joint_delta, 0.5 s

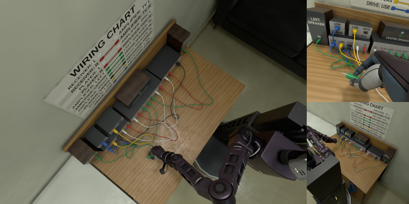R joints 122 -4 135 122 -2 -17 -75, 408 -460 113, 48 -16 -87, -32 -95 0, 1, tips 13 30 105, 14 49 106, 6 37 54, -8 35 48, -18 34 44. Torso joints 559. Base. Camera 368 -467 1240, -19 -15 -97, -61 79 0

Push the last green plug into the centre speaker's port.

R470458460448591708588499t501510497i501490497m500500501r500500500l500499500 B500500500
